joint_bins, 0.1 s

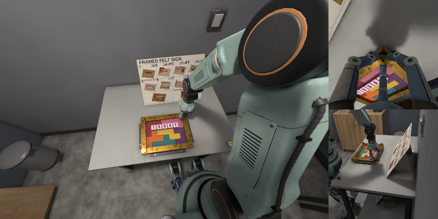R joints -4 16 123 -1 29 169, 372 28 52, 1 0 -100, -96 -27 -1, 20, tips 0 -18 146, 16 9 146, -16 9 146. Torso joints 203. Base. Camera 45 201 656, 52 -7 -85, -14 -99 0

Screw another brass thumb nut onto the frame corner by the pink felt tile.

128 128 128 128 128 121 10 128 124 130 131 130 130 124 130 130 128 128 128 128
